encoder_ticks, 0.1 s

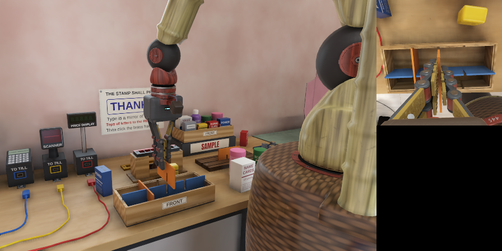R joints -14 0 41 112 -6 23 37, 442 91 922, 6 -3 -100, -31 -95 0, 3. Torso joints 257. Camera -69 573 1179, 64 -74 -22, -75 -66 1
1890,2053,2515,3322,1985,2314,2472,3,257

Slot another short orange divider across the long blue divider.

1890,2056,2521,3319,1969,2303,2492,0,257
